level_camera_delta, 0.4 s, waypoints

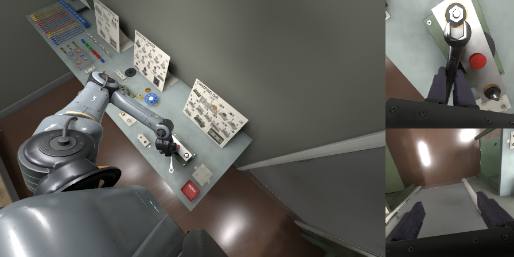R 495 319 -273, 0 100 0, -71 0 71, 94. L -137 808 158, 0 100 1, 100 0 8, 18. Base. Head 45 69. Camera 930, 0 93 36, 100 0 0

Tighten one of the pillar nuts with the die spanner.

L498500506500500500490 B500500500 E499500
